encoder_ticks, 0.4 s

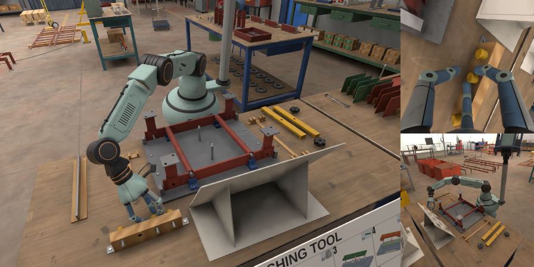R joints 41 63 48 39 66 -54, 586 -366 42, 37 35 -86, 93 -13 34, 31, tips 0 -23 146, 21 12 146, -21 11 146. Torso joints 279. Base. Camera 1073 -369 676, -76 27 -58, 36 93 -4
2518,2760,2592,2494,2802,1431,31,0,-23,146,21,12,146,-21,11,146,279,0,0,2048

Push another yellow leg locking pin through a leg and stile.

2517,2762,2587,2493,2804,1433,21,0,-18,146,17,10,146,-17,9,147,279,0,0,2048
